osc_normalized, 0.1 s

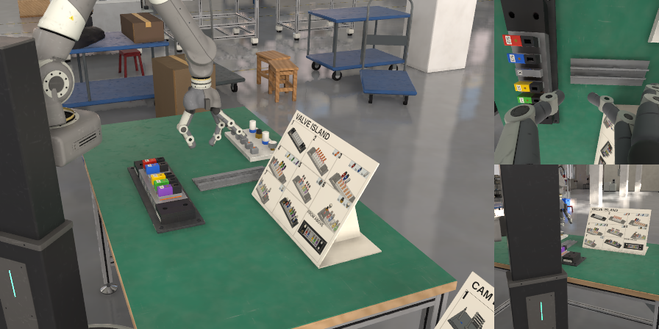R 431 -252 162, -2 1 -100, 69 -73 -2, 42, tips 0 -35 176, 30 121 160, 0 31 178, -30 125 157. Base. Camera -970 -951 809, 84 33 -42, 37 -93 0

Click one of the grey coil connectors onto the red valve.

[0.152, -0.038, -0.031, 0.000, 0.000, 0.000, 0.68, 0.000, 0.034, -0.013, 0.000, -0.012, 0.013, 0.000, -0.051, -0.019, 0.000, -0.034, 0.029, 0.000, 0.000, 0.000]
